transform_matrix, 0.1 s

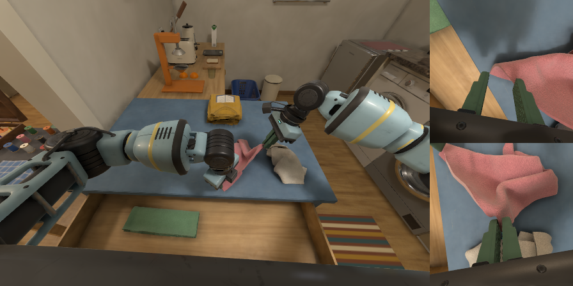R 550 -167 930, 0 31 -95, 99 15 5, 5. L 430 -13 863, 13 -9 -99, 80 -58 16, 34. Base. Head 3 48. Camera 183 4 1332, 67 3 -74, 5 -100 0
right matrix: -0.163 0.987 0.003 0.550 0.939 0.154 0.306 -0.167 0.302 0.053 -0.952 0.930; gripper: 0.005
left matrix: 0.586 0.800 0.132 0.430 0.811 -0.579 -0.087 -0.013 0.007 0.158 -0.987 0.863; gripper: 0.034
base: 0.000 0.000 0.000
head: 0.052 0.838

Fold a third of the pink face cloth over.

right matrix: -0.162 0.987 0.003 0.550 0.939 0.154 0.306 -0.167 0.302 0.052 -0.952 0.930; gripper: 0.007
left matrix: 0.615 0.778 0.129 0.430 0.789 -0.608 -0.092 -0.015 0.007 0.158 -0.987 0.847
